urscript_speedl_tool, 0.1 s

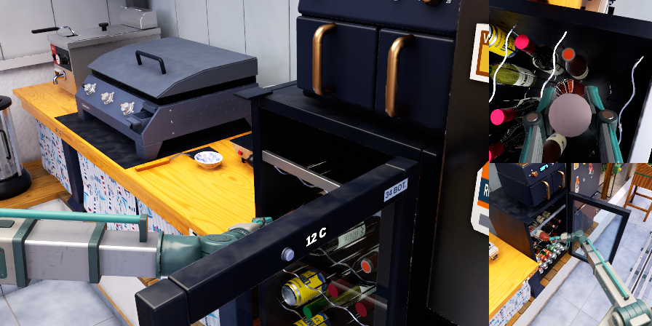R 18 604 995, 39 31 87, -6 -93 36, 31. Base. Camera 981, -2 41 91, 100 5 0

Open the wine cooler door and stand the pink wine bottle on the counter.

speedl(in_tool([0.020, 0.094, -0.075, 0.03, -0.01, 0.64]), a=5)
rq_move(255)
set_base([0.000, 0.000, 0.00])
